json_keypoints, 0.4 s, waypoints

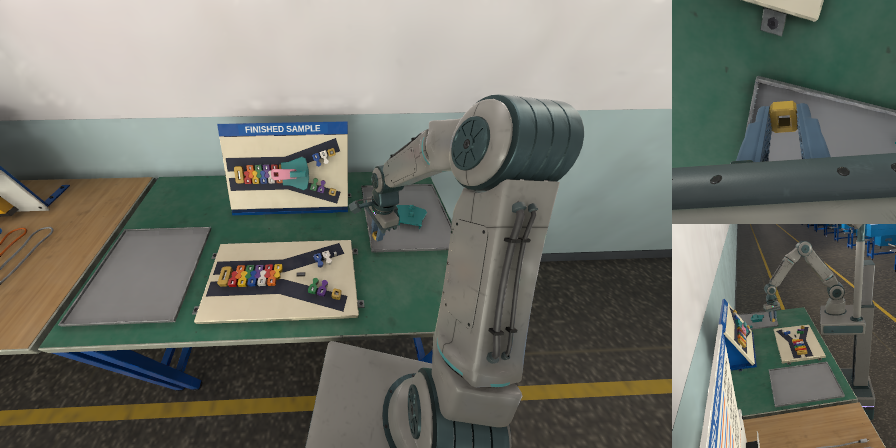R 513 139 56, 0 0 -100, 83 55 0, 23. Base. Head 12 49. Camera 1 166 669, 65 14 -75, 21 -98 0
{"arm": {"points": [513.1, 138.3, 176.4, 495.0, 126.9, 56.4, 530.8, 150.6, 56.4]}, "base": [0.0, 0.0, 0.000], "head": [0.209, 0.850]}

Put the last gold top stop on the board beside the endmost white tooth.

{"arm": {"points": [462.1, 214.0, 207.7, 453.6, 208.9, 87.7, 470.4, 219.9, 87.7]}, "base": [0.1, 0.0, 0.000]}
